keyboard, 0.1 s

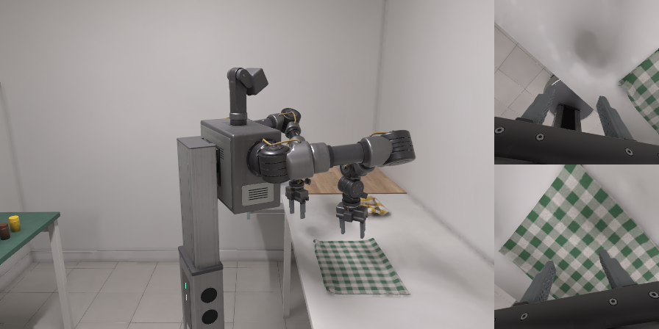R 414 660 1370, 13 98 13, 81 -3 -58, 68. L 222 669 1593, 4 100 -1, 52 -3 -85, 65. Base. Camera 1609, 0 26 96, 100 1 0

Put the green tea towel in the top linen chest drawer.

R> d6 r1 w6 L> d3 r1 s3 q4 z4
